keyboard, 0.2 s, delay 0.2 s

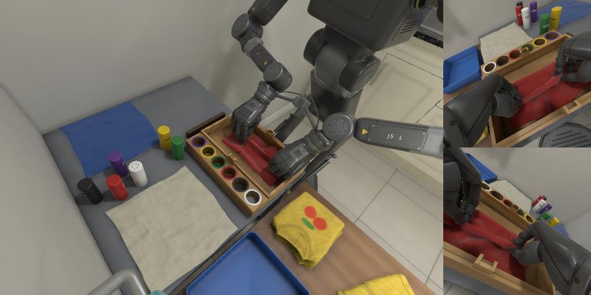R 122 576 502, -9 98 -15, -75 -17 -64, 0, tips 17 40 124, 23 51 126, 8 50 126, -13 47 122, -27 49 109. L 215 574 405, -8 94 34, 80 -14 58, 0, tips 15 -46 122, 18 -57 126, 4 -51 124, -12 -48 122, -26 -51 109. Base. Camera 608, 6 78 62, 100 -8 0

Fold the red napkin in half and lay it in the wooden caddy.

-
